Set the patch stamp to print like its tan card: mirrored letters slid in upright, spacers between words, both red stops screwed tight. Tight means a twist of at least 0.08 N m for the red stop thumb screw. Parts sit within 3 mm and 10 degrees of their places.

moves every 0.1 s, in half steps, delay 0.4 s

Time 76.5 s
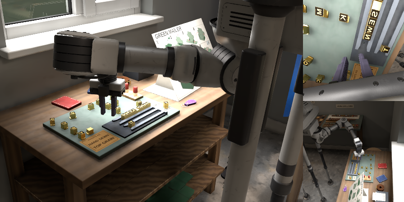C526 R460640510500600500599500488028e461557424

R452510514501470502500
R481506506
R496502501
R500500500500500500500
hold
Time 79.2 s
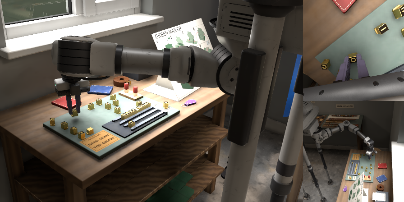C526 R437641516499600500593501537017e460560431

R610500450499578498500
R601500453499574498500
R590502459500564500500
R566510470500548500500
R539522482498528499500
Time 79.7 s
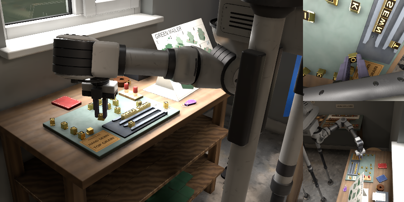C526 R463641504499600501597501476017e462557418

R517528493498512499500
R506522498
R502512499
R500506500
hold
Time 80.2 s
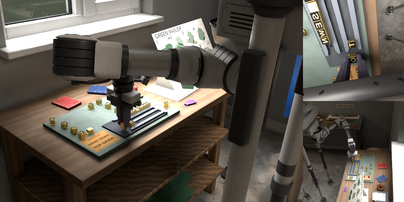C526 R481644496499600500577501436017e463556412

hold
R510504512
R520502523
R526502530
R523502529
R516500518
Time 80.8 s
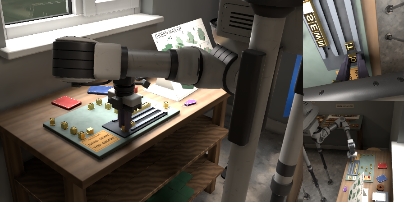C526 R481646496499600500576501435017e463557413

hold
hold
hold
R500502500500500500511
hold
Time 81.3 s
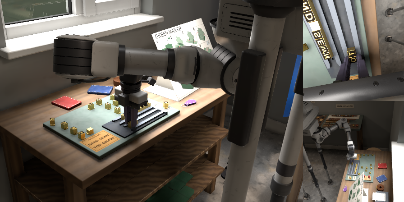C526 R486646502499600500576501435017e461558420

hold
hold
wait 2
R504490507500504500500
R514472519500510500500
R532470545500520500500
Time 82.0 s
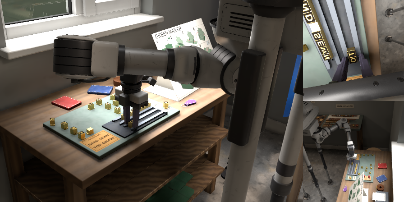C526 R486646502499600500576501435028e461558420

R557484579500534500500
R572496600500544500500
R576500607500546500500
R578500606500546500500
R577500604500546500500
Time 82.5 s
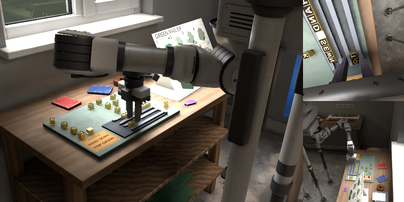C526 R491641509499600501569501427028e461557431

R567500591500540500500e529522604
R550500569502530499500e527518576
R531500541502518499500
R513500517
hold
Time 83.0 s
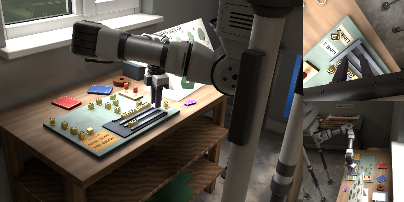C526 R512641537499600500532500405028e466561466

hold
R498500501
hold
R500510500500502500500
R502526501
R502532501500502500500
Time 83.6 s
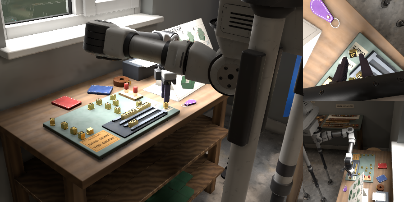C526 R518641545499600501522501402028e468562472

R500526500
R498514501
hold
hold
hold
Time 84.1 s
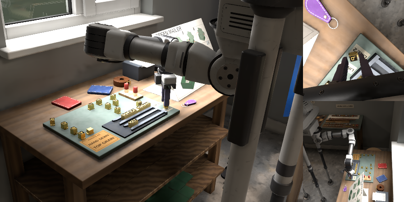C526 R518646545500600500520501402028e469564473

R500500500500500500472
hold
hold
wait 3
R496486493500498500500
R488462481500494500500
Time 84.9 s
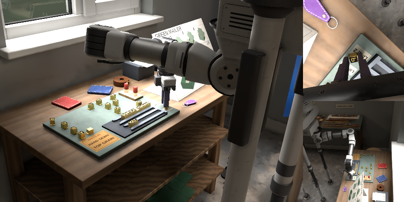C526 R518647545499600501520501402018e469565473

R468454457500484500500
R448468430500472500500
R434486411500464500500
R428496405500464500500
R428500405500464500500
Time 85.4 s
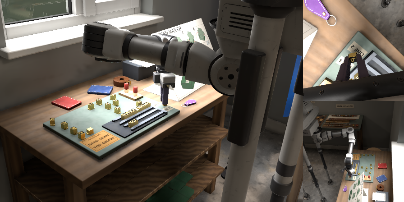C526 R516642542499600501523501403017e468563470

R430500404500462500500
R430500404500462500500
R430500404498462499500e509492376
R437500416498468499500e514494394
R454500438500476500500e516496426
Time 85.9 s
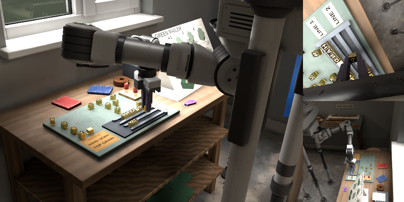C526 R496639515499600501557502418017e461556435

R473512464500486500500
R487532485
R497538497
R501526502
R501512502
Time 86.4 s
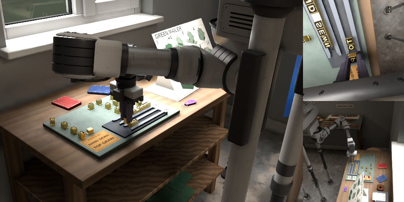C526 R482640497500600501575501434017e463555413

hold
hold
R512504511
R521502523
R526502530
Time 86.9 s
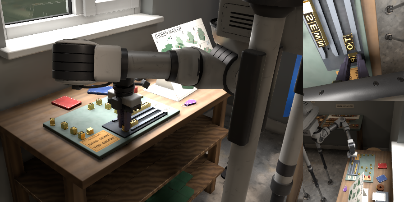C526 R481646496500600501576501435017e463558412

R523500529500500500500
R516500518
hold
hold
hold
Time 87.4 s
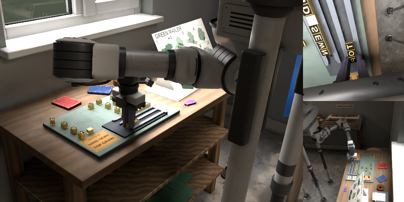C526 R486646501500600500576501435017e462559418

R500500500500500500511
hold
hold
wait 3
R499490498500498500500
R498474499500494500500
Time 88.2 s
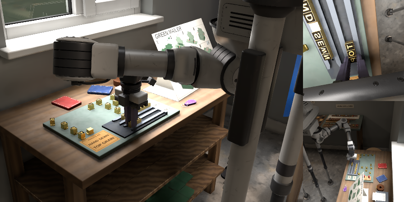C526 R486646502500600501576501435020e461559419

R484470496500480500500
R464482492500456500500
R447496484500434500500
R434500482500418500500
R427500480500408500500
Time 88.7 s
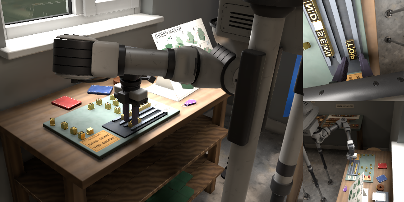C526 R486642502500600501578501438028e462558419

R425500481500406500500e507508473
R427502480500406500500e507508473
R427500480500406500500e506508477
R436500482500418500500e505504482
R452500485500438500500
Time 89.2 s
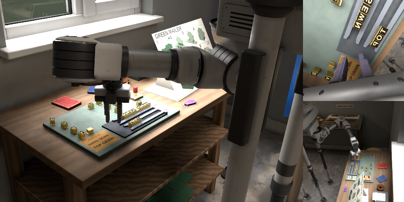C526 R470641497500600501600500503028e464556411

R471500492500462500500
R487500498
hold
R500500500499500502500
hold
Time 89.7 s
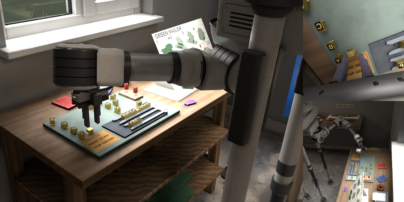C526 R453641492500600501572499570028e465558406

R500500500500500500500
R500510500
R500528500500504500500
R500536500
R498526501
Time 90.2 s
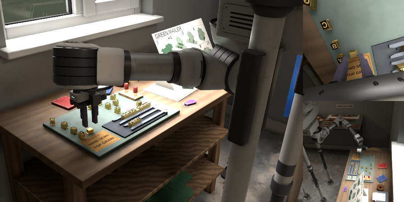C526 R452641493499600500571500571028e465558406

R498512501
hold
R502502499
hold
hold
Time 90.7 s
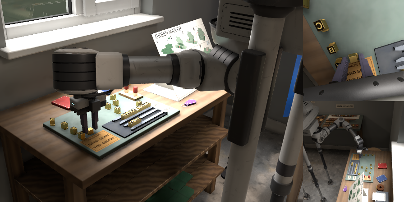C526 R452647493499600501572500570028e464561407

R500500500500500500472
hold
hold
hold
hold
hold
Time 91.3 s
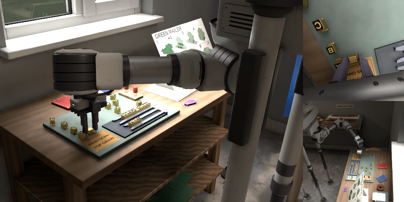C526 R452648492499600501572500570027e464561407

R504486501500508500500
R511462501500518500500
R528458502500540500500
R547476505500570500500
R561496507500588500500
R563500508500594500500
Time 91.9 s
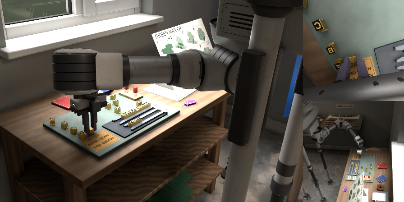C526 R453645493499600501575500567017e465559406

R563500508500594500500
R565500508500594500500
R561500507500588500500
R552500507500578500500
R539508505499558498500
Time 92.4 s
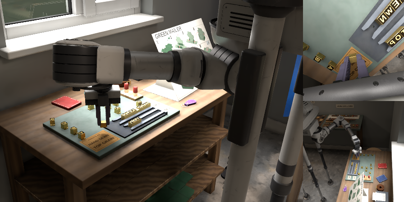C526 R465641494499600501599501511017e465557407

R523524501499534498500
R511528501500514500500
R502522501500504500500e497518503
R500512500e499512502
Re500506500
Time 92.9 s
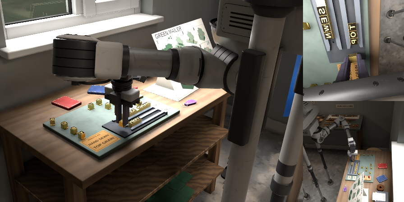C526 R480642496500600501579501438017e463557411

hold
hold
hold
R510504512
R519502521
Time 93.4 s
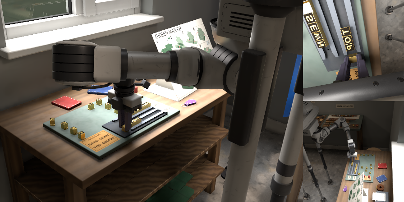C526 R481646496500600501576501435017e463559412

R523502529
R523502527
R516502518
R506502507500500500500
hold
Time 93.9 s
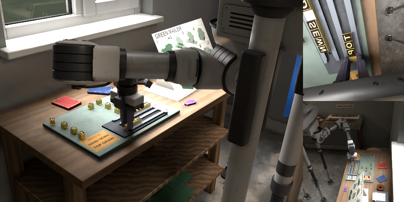C526 R484646499500600501576501435017e462559414

hold
R501502502500500500511
hold
hold
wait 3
R499496498
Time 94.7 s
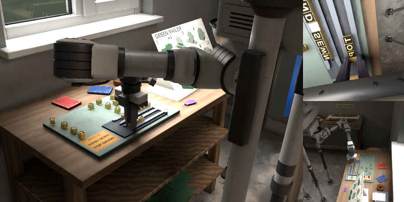C526 R486646502499600501576501435017e461560419

R496482499
R490466501500502500500
R463472503500510500500
R428488505500518500500
R400498507500524500500
R383500508500528500500
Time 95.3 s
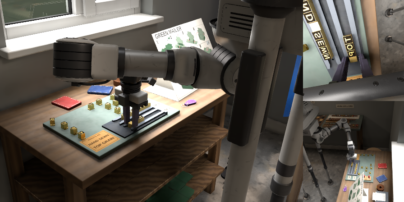C526 R486644502499600501576501435028e462558418

R377500508500530500500
R377500508500532500500
R378500509501532502500
R378500509501532502500
R375500508501532502500
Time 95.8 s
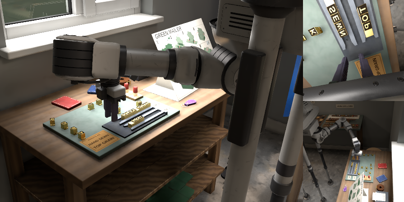C526 R466641503500600501564501423028e462557416

R379500509501530502500
R402500508501524502500
R431500506501518502500
R463500503501510502500
hold
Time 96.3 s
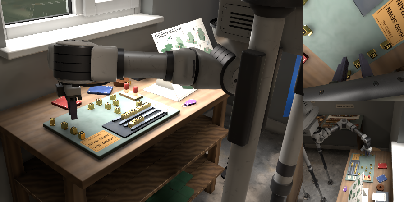C526 R432641505500600501539501408028e461562422

hold
hold
R500518500
R498534499
R498532501
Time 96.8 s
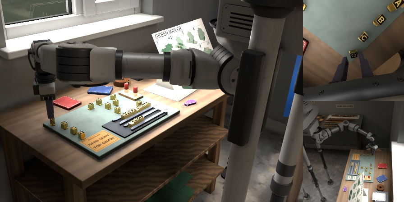C526 R416641506500600501526501403028e460565428

R500520500
hold
hold
hold
R500500500500500500472
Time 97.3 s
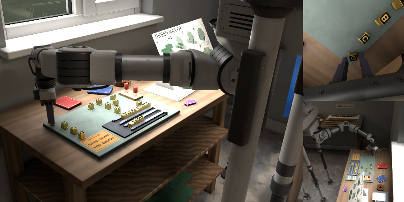C526 R416646506499600501526501403028e460567429

hold
hold
hold
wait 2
R508486500500498500500
R522464498500494500500
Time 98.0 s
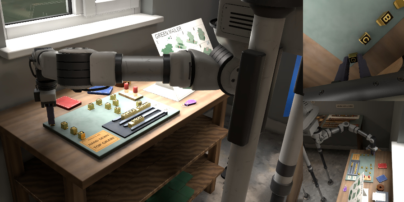C526 R416647506499600501526501403018e460568429

R550458491500486500500
R585476485500478500500
R609494482499472498500
R618500482499468498500
R618500482499468498500e509486460
